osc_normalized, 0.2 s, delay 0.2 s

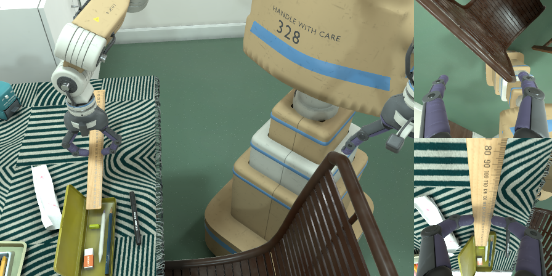R 538 -292 66, 2 2 -100, -70 72 0, 28, tips 0 -23 130, 0 21 130. L 351 282 287, 0 0 -100, 0 -100 0, 126, tips 0 75 146, 0 -74 147. Camera 866 328 815, -52 -44 -73, -64 77 0

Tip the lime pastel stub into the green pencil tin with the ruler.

[-0.117, -0.113, -0.025, 0.127, -0.119, 0.003, 0.80, 0.000, 0.014, -0.007, 0.000, -0.025, -0.019, -0.004, -0.005, 0.003, 0.000, 0.000, 0.000, -1.00, 0.000, 0.000, 0.000, 0.000, 0.000, 0.000]
